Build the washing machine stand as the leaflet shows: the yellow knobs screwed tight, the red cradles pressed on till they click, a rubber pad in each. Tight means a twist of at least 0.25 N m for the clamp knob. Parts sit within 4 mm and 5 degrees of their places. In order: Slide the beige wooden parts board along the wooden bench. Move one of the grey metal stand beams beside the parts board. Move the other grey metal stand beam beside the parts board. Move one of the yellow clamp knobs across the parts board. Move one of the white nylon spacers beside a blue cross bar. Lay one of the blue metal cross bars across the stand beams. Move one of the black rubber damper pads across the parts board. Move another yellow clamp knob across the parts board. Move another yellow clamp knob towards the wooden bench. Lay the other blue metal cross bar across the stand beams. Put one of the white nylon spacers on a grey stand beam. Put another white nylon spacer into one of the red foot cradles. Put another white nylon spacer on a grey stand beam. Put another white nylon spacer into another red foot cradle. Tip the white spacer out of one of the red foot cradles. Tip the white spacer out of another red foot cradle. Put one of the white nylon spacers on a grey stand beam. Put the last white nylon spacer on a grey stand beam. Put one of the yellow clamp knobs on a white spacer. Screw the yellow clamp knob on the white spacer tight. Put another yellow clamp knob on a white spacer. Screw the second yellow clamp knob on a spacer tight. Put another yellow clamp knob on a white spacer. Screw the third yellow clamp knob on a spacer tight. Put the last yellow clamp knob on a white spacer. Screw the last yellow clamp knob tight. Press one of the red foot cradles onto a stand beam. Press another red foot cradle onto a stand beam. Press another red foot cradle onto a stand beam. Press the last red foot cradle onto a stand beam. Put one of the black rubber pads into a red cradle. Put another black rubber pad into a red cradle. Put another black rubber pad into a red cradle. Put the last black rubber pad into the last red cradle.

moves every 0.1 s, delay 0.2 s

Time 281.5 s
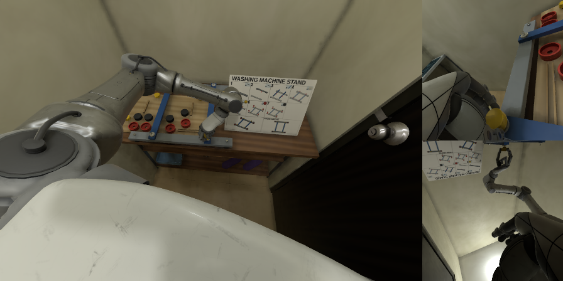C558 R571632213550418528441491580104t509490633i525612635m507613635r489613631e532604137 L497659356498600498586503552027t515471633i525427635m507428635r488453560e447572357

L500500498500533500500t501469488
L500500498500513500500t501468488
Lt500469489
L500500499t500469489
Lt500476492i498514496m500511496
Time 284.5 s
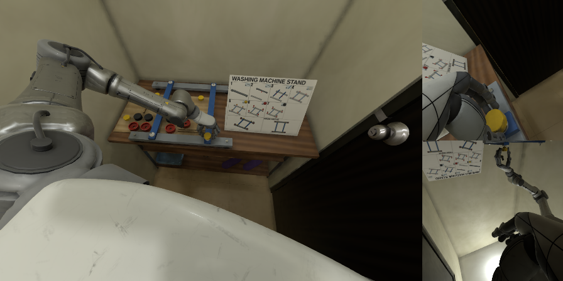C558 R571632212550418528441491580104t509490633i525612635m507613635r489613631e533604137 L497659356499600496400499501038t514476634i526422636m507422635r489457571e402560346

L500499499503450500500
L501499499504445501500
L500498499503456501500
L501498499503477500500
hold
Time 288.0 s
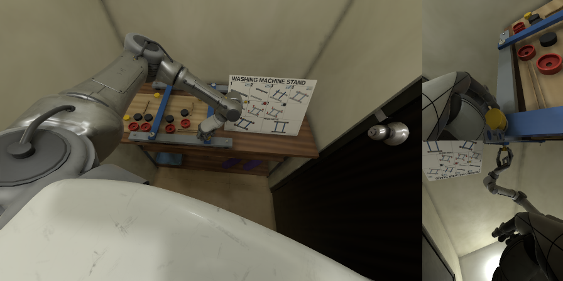C558 R571632212550418528441491580104t509490633i525612635m507613635r489613631e532604137 L497660356500600500597500525028t515472634i526428635m506427635r488453560e451562359

Lt500474492i498513496m500511496
L499499498501502500500t500475492
Lt500475492m500510496
Lt500475492
Lt500484496i499508498m500507498
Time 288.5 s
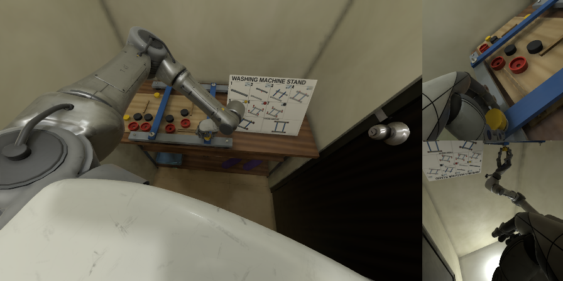C558 R571632212550418528441491580104t509490633i525612635m507613635r489613631e532603137 L497659356500600500599500487028t515472634i526428635m507428635r488453560e454559360

L499499499500499500500t500496499i500502499m500502499
L499499499500498500500t500501500i500499500m500499500
L500499499500498500500
L500499499500491500500i500499500m500499500
L500499499500471500500t500500499i500499500m500499500
L499499500500452500500t500503500i500496500m500496500
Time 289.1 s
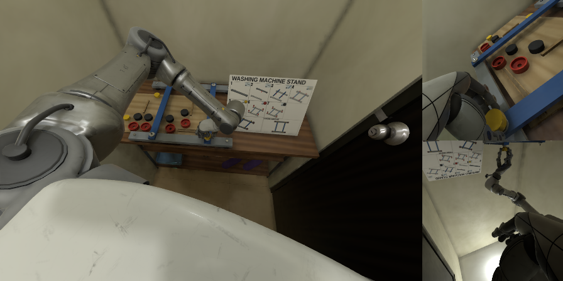C558 R571632212550418528441491580104t509490633i525612635m507613635r489613631e532603137 L497659356500600500599500489032t514475634i526426636m507426635r488453560e453559360

L499499500500443500500t499503500i499496500
L499499499500442500500m500498500e483505499
L499500499500442500500t500501500i500499500r500502504
L500499500500442499500t500499500r500501505
L499499499499441499500i500501500r500501506e463503496
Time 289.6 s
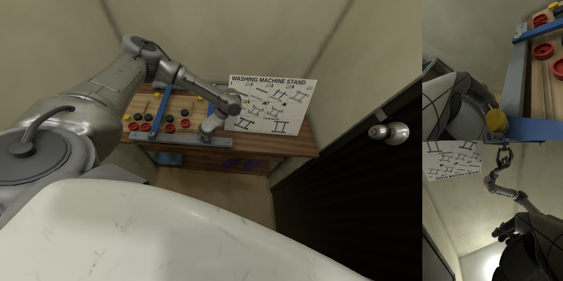C558 R571632212550418528441491580104t509490633i525612635m507613635r489613631e532603137 L497659356499600500579500562039t514477634i525422636m507422635r488453560e448563359

L499499500500441499500r501501506
L499499500500441499500r501501505
L499499499500442499500r500501504e451495489
L499499499500442499500r500501502
L500499499500444498500e457487487
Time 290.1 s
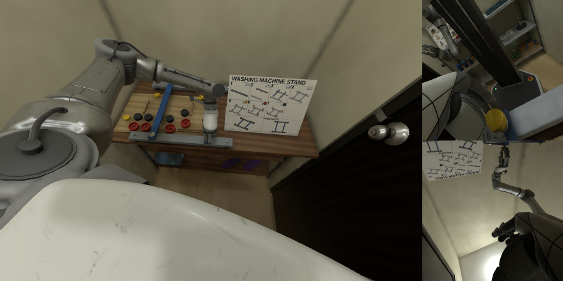C558 R571632212550418528441491580104t509490633i525612635m507613635r489613631e533604137 L497660356499600501486499599038t514477634i525423636m507422635r489456569e429564357

L500499499500451498500
L500498499501458499500e478480493
L499499499501462499500
L501498498501466498500e479497490
L501499496500470498500e466525479
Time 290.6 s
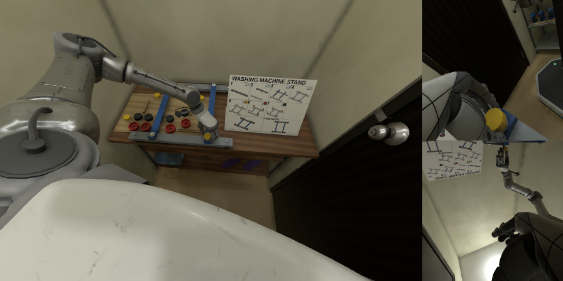C558 R571632212549418528441491580104t509490633i525612635m507613635r489613631e533604137 L497660357498600500413498550038t514477634i525423636m507422635r489457571e412556352

L501499496500471498500e461546470
L499499498501469499500e463553465
L500499498502461499500
L500500499502452499500
L500500500502445499500
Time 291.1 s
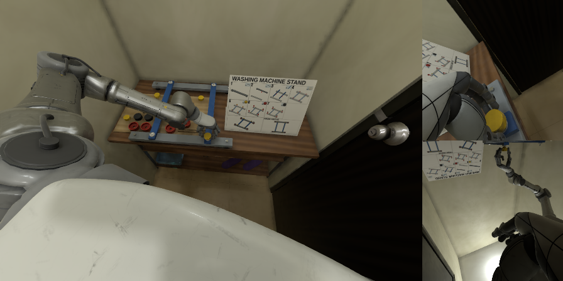C558 R571632212549418528441491580104t509490633i525612635m507613635r489613631e533604137 L497660356498600498400498496038t514477634i525422636m507422635r489457571e397568342

L500499500502444499500e506567463
L501498500502461499500
L501499500502483500500
hold
hold
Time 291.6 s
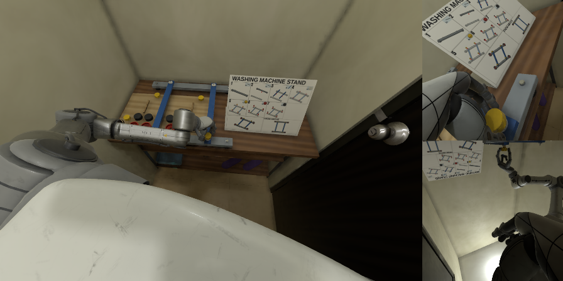C558 R571632213550418528441491580104t509490633i525612635m507613635r489613631e533604137 L497659356501600498437499423038t514477634i525422636m507422635r489457571e394598324

L500499499501501500500t500499500i500502500m500501500
L501499498501502500500t501495500i500505500m500505500
L501499499500503500500i500506500
L501499499500506500500t501496500i500506500m500505500
L500500499500525501500t500493499i500504499m500503499
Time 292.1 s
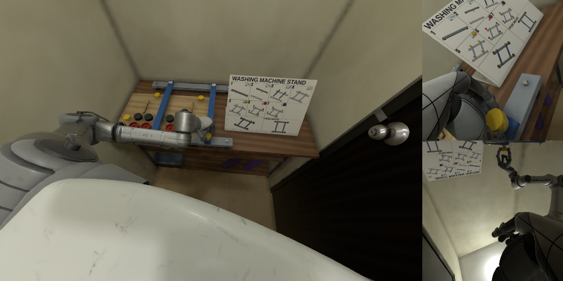C558 R571632213550418528441491580104t509490633i525612635m507613635r489613631e533604137 L497659356500600500438500421035t514475634i525424636m507424635r489457571e394600323

L501500499500545501500t502476493i499511496m500510496r500500498
L500500499499553500500t504462485i498518493m499517492r500500497e499434537
L500499499499552499500t504461484i497518494m499518492r500500497
L500498500499544499500t504460483i497519494m499519492r500500497
L501498500499535499500t504461484r500500497
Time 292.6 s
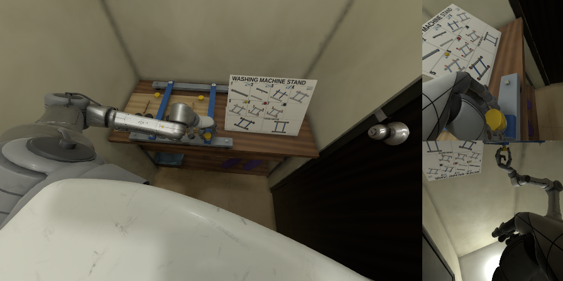C558 R571632213549418528441491580104t509490633i525612635m507613635r489613631e533604137 L497660356498600500407499463028t515472634i526429635m507427635r489457569e392583333

L501498501499529500500t504463485i498518494m500518493r500500497
L500499502500528501500t503466487i498516495m500516494r500499497e537458527
L501499502500531501500t502471490i498514496m500514495r500499497e526489515
L501499500499537501500t502473491i498513496m500514495r500499497
L501499500498542500500t501476492i498512496m500513495
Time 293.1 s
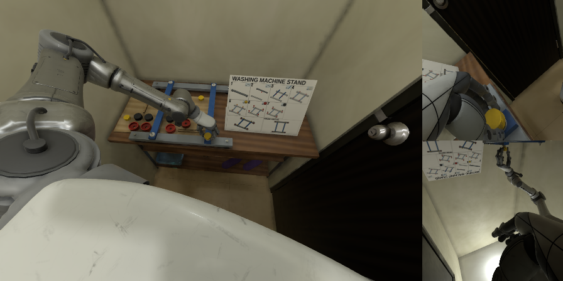C558 R571632213550418528441491580104t509490633i525612635m507613635r489613631e533604137 L497660356500600501403500526027t515471634i526428635m506427635r489456564e407555350

L502499500499548500500t501477493i498512497m500512496r500499498
L502498499499554500500t501478493
L502498499500558501500t501477493r500498499e549513514
L502499499500559501500t501477493
L502499498500559501500t501476492e551503511
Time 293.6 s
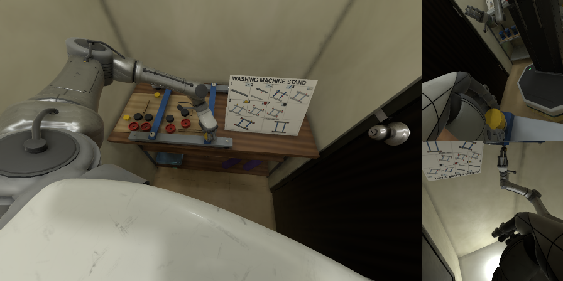C558 R571632212550418528441491580104t509490633i525612635m507613635r489613631e533604137 L497660356501600500449500586028t515472634i526428635m506426635r489455561e419562354

L502499498500559501500t501476492
L502499498501559502500t501476492e545498506
L501498498501559501500t501474492i498512496m500513495
L501498498501559501500t501473491i498513496e533492503
L501499497500559501500t501473491e530487503
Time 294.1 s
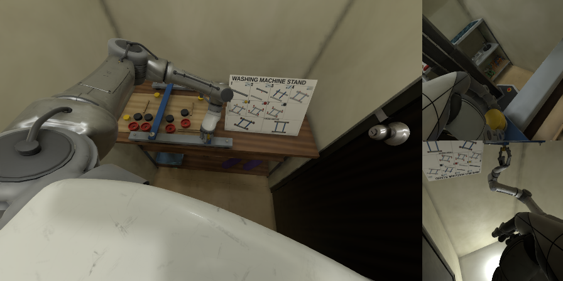C558 R571632212550418528441491580104t509490633i525612635m507613635r489613631e533604136 L497660356501600500549500587028t515472634i526429635m506427635r489453560e442564358

L501499497501559501500t501473491
L500498497501558501500t501473491i498512496
L500498497500540501500t501473491
L500498497500518501500t501473491
Lt501473491
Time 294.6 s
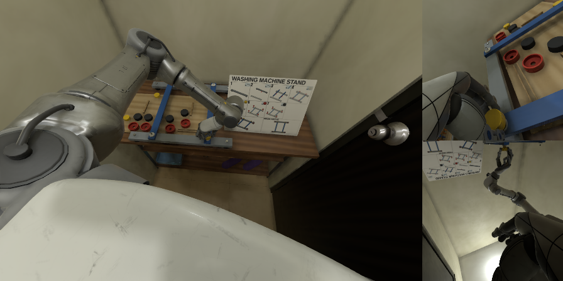C558 R571632212550418528441491580104t509490633i525612635m507613635r489613631e532604137 L497660356500600500600500502028t515472634i526429635m506427635r489453560e453559360

Lt501473491
Lt501477493i498511497m500511496
L499498499500499500500t500490498i499505499m500505499
L499498499500498500500t500501500i500499500m500499500
L499499499500498500500
L500499499500496500500i500499500
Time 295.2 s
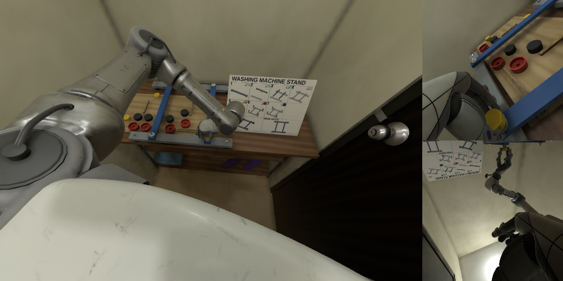C558 R571632212550418528441491580104t509490633i525612635m507613635r489613631e532604137 L497660356500600500599500487029t515472634i526428635m507427635r489453560e454559360

L500499499501480500500t500500499i500499500m500499500
L500499499501459500500t500501500i500498500m500498500e495506499
L499499499500446500500t500503500i500496500m500496500
L500499499499442500500e484506499
L500499499500442500500m500499500r500501502
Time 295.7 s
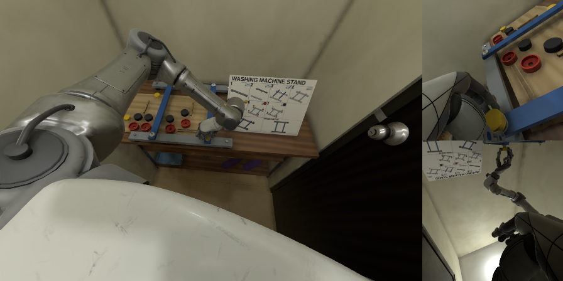C558 R571632212550418528441491580104t509490633i525612635m507613635r489613631e533604137 L497660356500600501599500517034t514475634i526426635m507424636r489453560e453560360

L500499499500442499500r500502506
L499499500500442499500t500499500r500503507e465503497
L498500500499441499500r500502507
L499499500500441499500r500501505e455497493
L499499499500442499500
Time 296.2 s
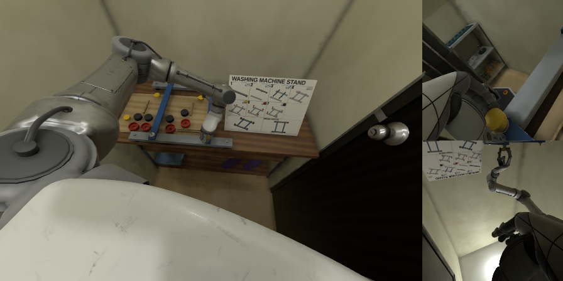C558 R571632212550418528441491580104t509490633i525612635m507613635r489613631e532604137 L497660356499600501536500593039t514477634i526423635m507422635r489455566e441563359

L499499499500442499500r500500502e451492488
L499500499500442499500
L499499499501449498500e462486488
L499499499501457498500
L499499500501461499500
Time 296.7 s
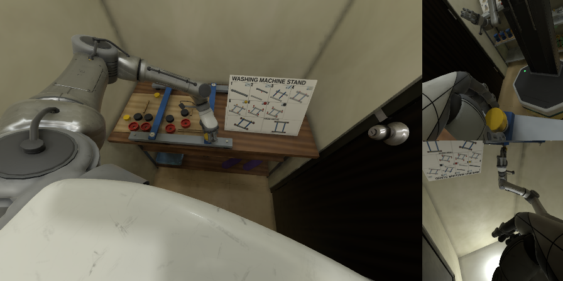C558 R571632212549418528441491580104t509490633i525612635m507613635r489613631e533604137 L497660356498600500437499578038t514476634i526423635m507422635r489456571e418560354

L500499499501465499500e481491492
L502498496500469498500e472514484
L501498495500472498500e463538474
L499499497501472498500e462548468
L500500498502466499500
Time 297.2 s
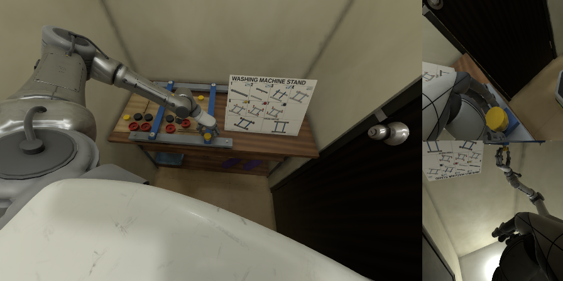C558 R571632213550418528441491580104t509490633i525612635m507613635r489613631e532604137 L497660357498600499402498521038t514476634i526422635m507422635r489456571e406556349

L501500498502456499500
L501500498502448499500
L500499499503444499500
L500498500503452500500
L500498500502473500500
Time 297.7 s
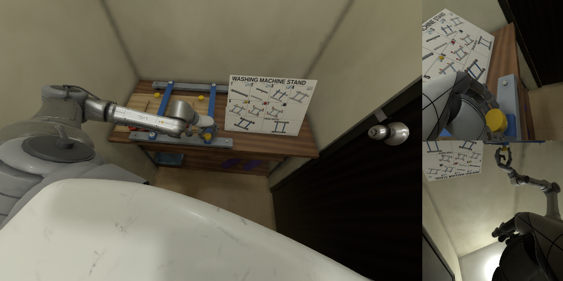C558 R571632213549418528441491580104t509490633i525612635m507613635r489613631e533604137 L497660356499600498411498454038t514476634i526422635m507422635r489456571e392585331

L501499500502491500500
L501500499
hold
hold
L501499499500501501500t500498500i500503500m500503500
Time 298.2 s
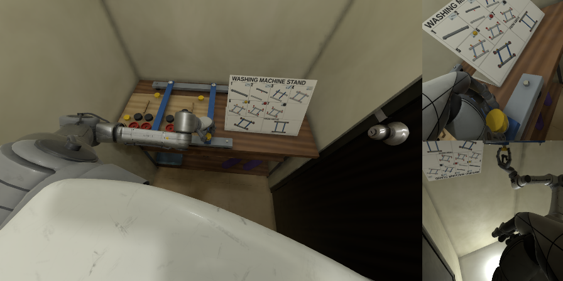C558 R571632213550418528441491580104t509490633i525612635m507613635r489613631e533604137 L497660356500600500439500420038t514476634i526422635m507422635r489456571e394601322

L501499499500502501500t501496500i500505500m500505500
L501499500500503500500i500505500m500505500
L501499500500507500500t500501500i500505500m500505500
L501500499500525500500t500492499i499504499m500503499
L500500499500544500500t502475493i498511497m500510496r500500497
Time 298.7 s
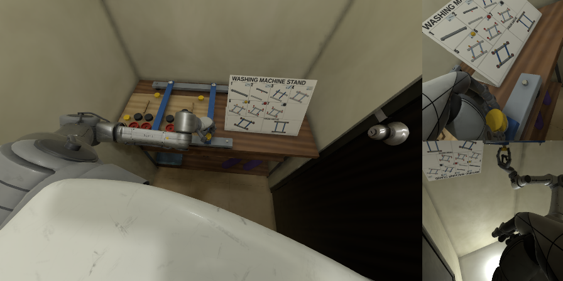C558 R571632213550418528441491580104t509490633i525612635m507613635r489613631e533604137 L497660356500600500437500422033t514475634i526426636m507426636r489456571e394600323

L500500499499553500500t504460485i497517494m499517492
L500499500499552499500t505459482i498519493m499519491r500500497
L501499501499546499500t505459483i498520493m500520491r500500497
L501498501499538499500t504461484i498519494m500519492r500500497
L500498502499532500500t504462485i497517495r500500497
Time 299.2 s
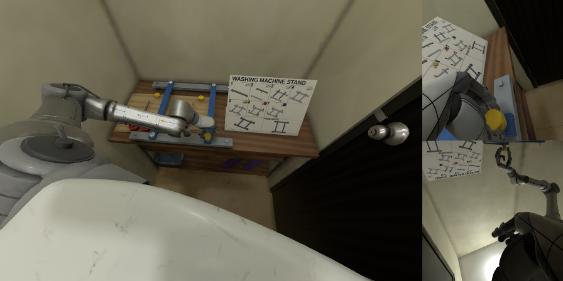C558 R571632213549418528441491580104t509490633i525612635m507613635r489613631e533604137 L498660356499600500402499481027t515472634i525429635m506428635r489456568e394577336

L500499502500531501500t503468488i497514496m499516494r500499497e533469524
L501499502500536501500t502472491i497513496m500514495r500499497e521501511
L501499500499542501500t502476492i498512496m500513495r500499497
L501499500499548500500t501479494i498510497m500512496r500499497
L502499500499553500500t501480494m500511496
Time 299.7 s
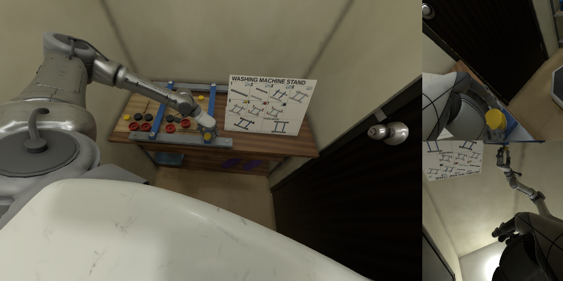C558 R571632213550418528441491580104t509490633i525612635m507613635r489613631e532604137 L496660357499600501409499542028t515472634i526428635m506427635r489456563e407558350

L502499500499557501500t501480495m500512496r500499499e548513515
L502499499500559501500t501477493i498512497m500513495r500499499
L502499499500559501500t502473491i498514496m499515494e553503513
L502499499500559501500t502472491
L502499499500559502500t502471490i498514496
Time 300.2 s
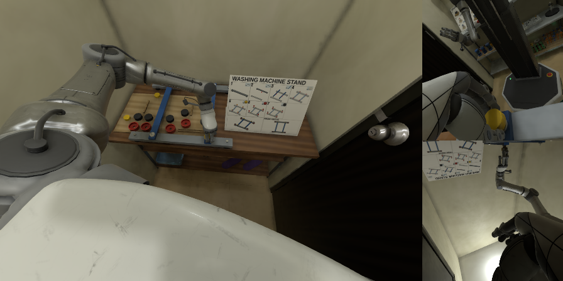C558 R571632212550418528441491580104t509490633i525612635m507613635r489613631e533604137 L497660356501600500481500598028t515472634i526428635m507427635r489454560e426566355

L501498499501559501500t502471490m500515494e539497505
L501498498501559501500t502471490e537489505
L501499498501559501500t502472490
L501499498501559501500t501472491e523491502
L500498498500558501500t501473491i498513496
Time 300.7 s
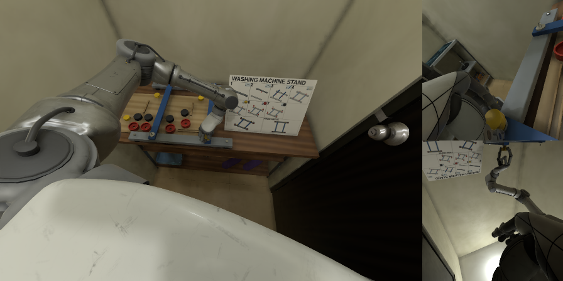C558 R571632212550418528441491580104t509490633i525612635m507613635r489613631e532604137 L497660356501600500575499566028t515472634i526428635m506427635r489454560e446564359

L500498498500548501500t501474492m500514495
L500498498501527501500t501475492i498512496
L500498498501509500500t501476492m500513495
Lt500476493i498511497
Lt500479494i499510497m500512496
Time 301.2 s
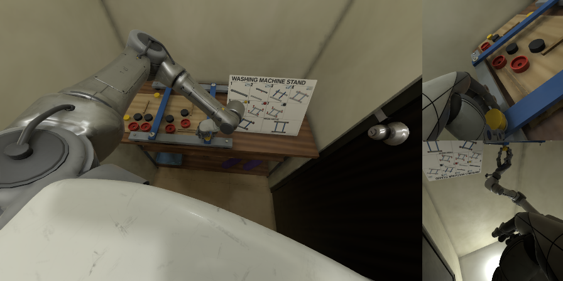C558 R571632212550418528441491580104t509490633i525612635m507613635r489613631e532604137 L497660356500600500599500488028t515472634i526428635m507427635r489454560e453561360

Lt500489498i499505499m500506498
L499499499500499500500t500499500i500501500m500501500
L499499499500498500500t500500499i500499500m500499500
L500499499500497500500t500500499
L500499499500487500500i500499500m500499500
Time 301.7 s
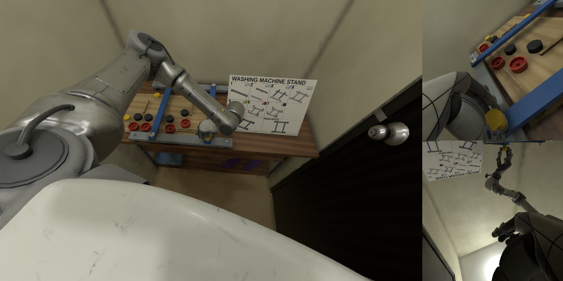C558 R571632212550418528441491580104t509490633i525612635m507613635r489613631e532604137 L497660356500600500599500487030t515473634i526428636m507426636r489454560e453561360

L500499499500467500500t500501500i499499500m500499500
L499499499500450500500t499503500i499496499m500497499e493507499
L500499499500443500500m500496499
L500499499500442500500i500497500m500498500r500500501e482504499
L500499500500442500500r500502505
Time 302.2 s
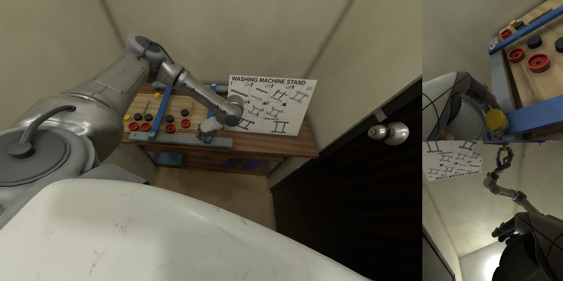C558 R571632212550418528441491580104t509490633i525612635m507613635r489613631e532604137 L497660356500600500596500529035t514475634i526425635m507424636r489454560e451563359

L499499500500442500500r500503507
L499499500499442499500t500500501i500501500m500501500r500503507e461502495
L498499499500442499500r500501506
L499499500500442499500t500499500e453497491
L499499499500441499500t500499500r500499503
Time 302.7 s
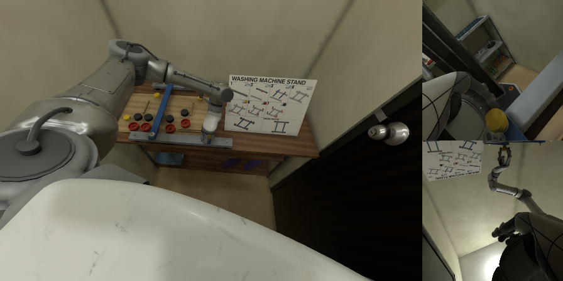C558 R571632212550418528441491580104t509490633i525612635m507613635r489613631e532604137 L497660356499600500524500597039t514477634i526422635m507422636r489457567e438565358

L499499499500442498500e450491486
L499499499501445498500r500500501
L499499500501453499500
L500500499501460499500e478480493
L500500499501463499500
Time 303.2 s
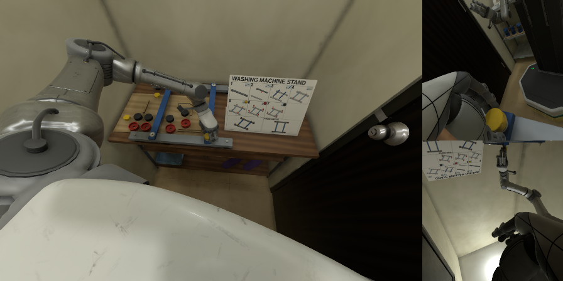C558 R571632212549418528441491580104t509490633i525612635m507613635r489613631e533604137 L497660356498600500429499571038t514476634i526423635m507422635r489456571e415561353

L501498497500467498500e476504487
L501498495500470498500e464533475
L500499496501470498500
L500499498502464499500
L500499498502455499500
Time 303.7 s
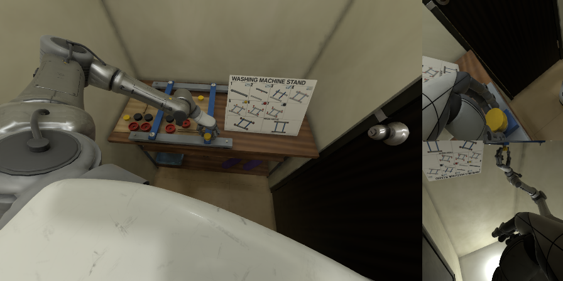C558 R571632212550418528441491580104t509490633i525612635m507613635r489613631e532604137 L497660356498600498401498514038t514476634i526423635m507422635r489457571e402561347

L501500499502447499500
L501499500503442499500
L500498500503451500500
L500498499503473500500
hold
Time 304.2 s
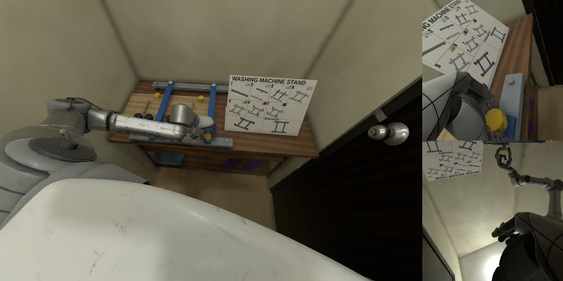C558 R571632213549418528441491580104t509490633i525612635m507613635r489613631e533604137 L497660356500600498422498437038t514476634i526423635m507422635r489457571e392593326

hold
hold
L501499499500501500500t501497500i500503500m500504500
L501499499500502500500t501495500i500504500m500505500
L501500500500503500500t501495500i500504500m500505500
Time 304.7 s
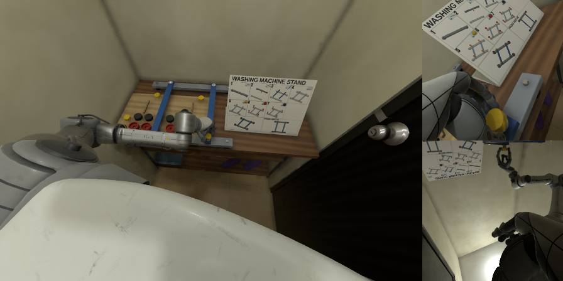C558 R571632213550418528441491580104t509490633i525612635m507613635r489613631e533604137 L497660356500600500439500421038t514476634i526423635m507422635r489457571e394602322

L501500499500506500500t500499500i499500500m500501500e497491506
L501500499500525500500t501484496i499507498m499507497r500500498
L501500499500545501500t503468489i498514496m499515494r500500497
L500499500500553500500t505458482i498520494m499521491r500500497
L500499500499552499500t505459482r500500497
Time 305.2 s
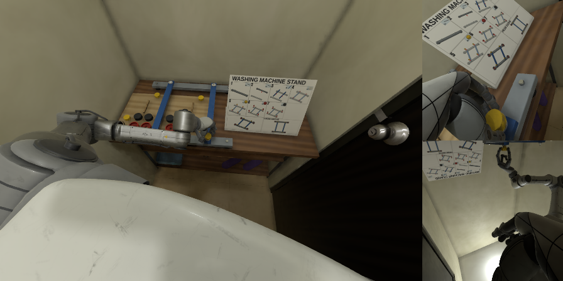C558 R571632213550418528441491580104t509490633i525612635m507613635r489613631e533604137 L497660356500600500427500431031t515473634i525426635m507426636r489457571e393596325

L500499501499545499500t504459482i498519494m500521491r500500497
L501498501499537500500t504461483i498518494r500500497
L501498501499531500500t503464485i498516495m499519492r500500497
L500499502500529501500t503468488i498514496m498517494r500499497e536464526
L500499502500534501500t502471489i498513496m499516494r500499497e523494513
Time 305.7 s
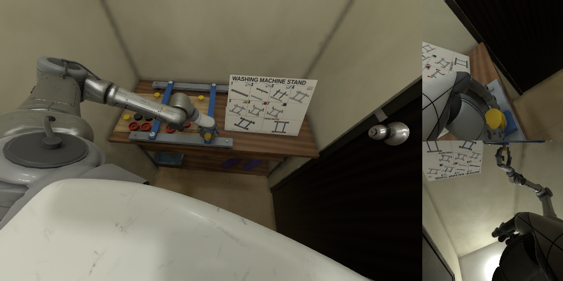C558 R571632213550418528441491580104t509490633i525612635m507613635r489613631e533604137 L497660356500600501400500508027t515471634i526428635m508427635r489457566e399565344

L501499500499541501500t502473491i498512497m500515495r500499497
L501499499498547500500t501475492i498512497r500499498
L501499500499552501500t501476492i498511497m499514495
L502499499500556501500t501477493r500498499
L502499499500558501500t501477493i498511497e549507514
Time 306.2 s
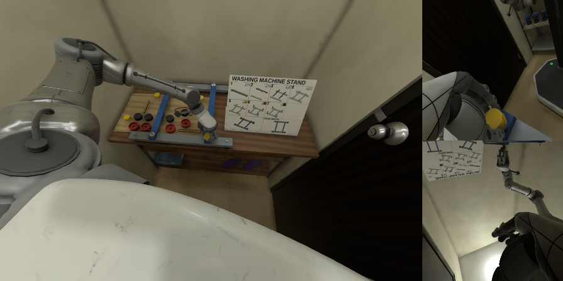C558 R571632213550418528441491580104t509490633i525612635m507613635r489613631e533604137 L497660356500600501426500567028t515471634i526427635m507426636r489455561e413561352

L502499499500559501500t501476493
L502499499500559502500t501474492i498511497
L502498498500559502500t501473491i498512497m500515495e546501507
L501499498500559501500t501473490m500515494
L501499498500559501500t501472490e537493504
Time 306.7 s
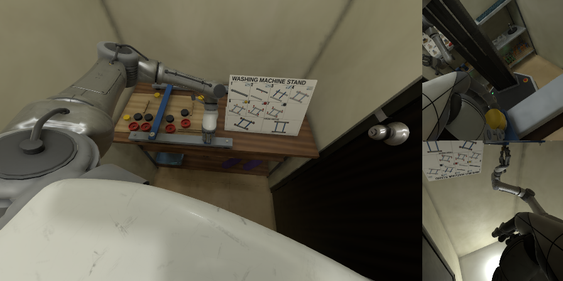C558 R571632212550418528441491580104t509490633i525612635m507613635r489613631e533604137 L497660356501600500518500598028t515471634i526428635m506426635r489453560e435566357

L501498498501559501500t501473491e533487504
L501499498501559501500t501472491
L500499498501559501500t501473491e518488502
L500499498500552501500t501473491
L500498498500531500500t501473491m500514495
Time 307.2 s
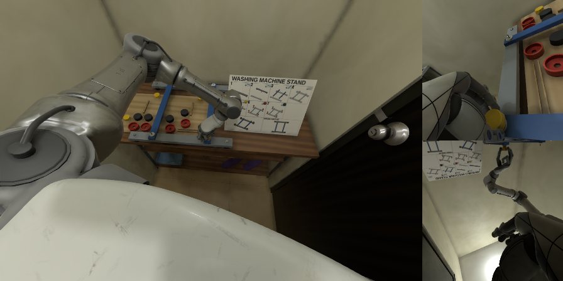C558 R571632212550418528441491580104t509490633i525612635m507613635r489613631e532604137 L497660356500600500594500535028t515471634i525428635m506427635r489453560e451562359

L500498498500512500500t501474491i499511497
Lt500474492
Lt500475492m500513495
Lt500485496i499506498m500508497
L499499498501499500500t500496499i499501499m500502499
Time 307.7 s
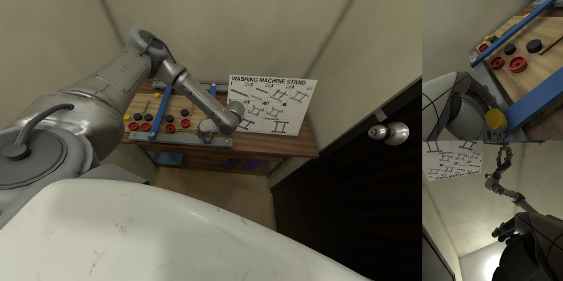C558 R571632212550418528441491580104t509490633i525612635m507613635r489613631e532604137 L497660356500600499599500487028t515472634i526428635m507427635r489453560e454559360

L499499498500498500500t500501500i500499500m499500500
L499499498500497500500m500499500
L500499499500491500500i500499500
L500499499500471500500t500500499m500499500
L500499499500452500500t500503500i499496500m500497500
